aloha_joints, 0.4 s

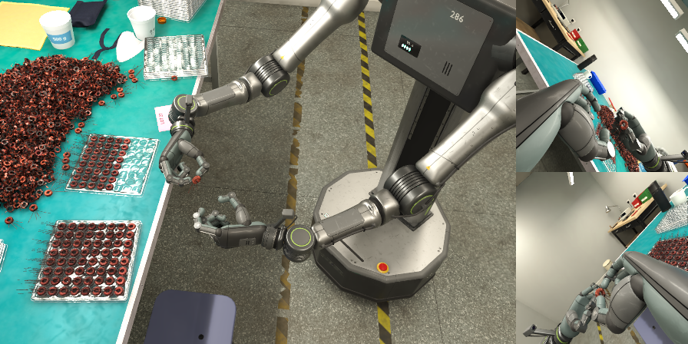R joints 36 19 67 91 -54 13, 796 -147 980, -3 98 -17, 100 3 2, 8, tips 20 36 129, 22 70 130, 7 53 77, -12 50 68, -26 49 62. L joints 40 -4 52 96 -40 -3, 797 -91 953, 0 -100 7, -100 0 0, 25, tips 20 -26 128, 20 -86 129, 7 -52 88, -12 -48 79, -26 -47 71. Torso joints 752. Camera 1138 494 1875, -42 -49 -77, -78 63 2
[0.690, -0.073, 0.914, 1.681, -0.694, -0.045, 0.22, 0.020, -0.026, 0.128, 0.020, -0.086, 0.129, 0.007, -0.052, 0.088, -0.012, -0.048, 0.079, -0.026, -0.047, 0.071, 0.623, 0.327, 1.162, 1.589, -0.947, 0.223, 0.07, 0.020, 0.036, 0.129, 0.022, 0.070, 0.130, 0.007, 0.053, 0.077, -0.012, 0.050, 0.068, -0.026, 0.049, 0.062, 0.752]

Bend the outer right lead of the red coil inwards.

[0.703, -0.093, 0.897, 1.674, -0.676, -0.055, 0.22, 0.019, -0.025, 0.128, 0.020, -0.085, 0.129, 0.007, -0.052, 0.089, -0.012, -0.048, 0.079, -0.025, -0.047, 0.071, 0.621, 0.273, 1.185, 1.528, -0.904, 0.289, 0.00, 0.021, 0.040, 0.127, 0.023, 0.066, 0.128, 0.007, 0.053, 0.077, -0.012, 0.050, 0.068, -0.025, 0.049, 0.062, 0.752]
